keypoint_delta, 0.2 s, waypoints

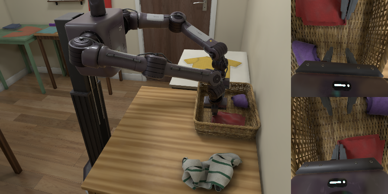R 315 790 1019, 14 92 36, 96 -3 -29, 2. L 355 769 1120, 0 99 -13, -95 4 29, 40. Base. Camera 820, -4 54 84, 100 8 0

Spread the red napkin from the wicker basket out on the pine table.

R498487497497501501505501499 L500500500 B500500500
